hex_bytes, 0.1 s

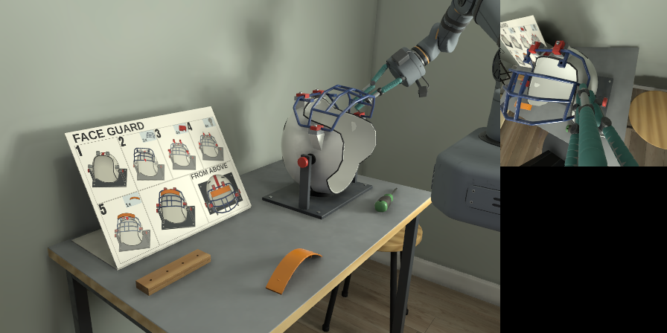R 318 213 1233, -77 64 -1, -15 -16 98, 11. Camera 472, 0 31 95, 100 0 0

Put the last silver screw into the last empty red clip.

7EA7F77FC800800800EED
